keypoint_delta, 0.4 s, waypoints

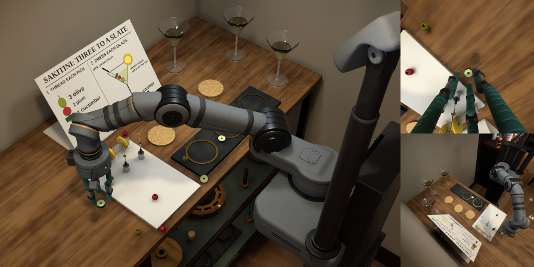R -288 1320 990, 1 100 0, -63 1 -78, 38. Camera 1369, 1 73 69, 100 -1 0

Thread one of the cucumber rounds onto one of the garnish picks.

R496535500500500499501500498
